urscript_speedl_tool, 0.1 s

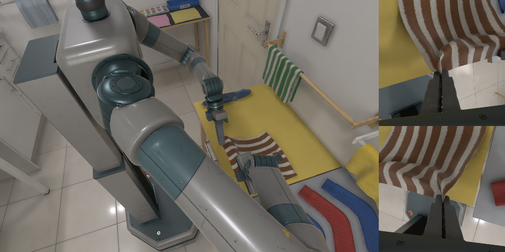R 125 782 364, -10 94 33, 28 35 -90, 2. L 70 782 539, 12 91 -41, 25 -42 -87, 3. Base. Camera 1641, -7 77 63, 100 9 0

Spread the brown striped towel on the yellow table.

speedl(in_tool([0.041, -0.040, -0.088, -0.04, 0.03, 0.00]), a=5) # right
rq_move(252) # right
speedl(in_tool([0.043, 0.039, -0.083, 0.02, 0.04, 0.00]), a=5) # left
rq_move(252) # left
set_base([0.000, 0.000, 0.00])
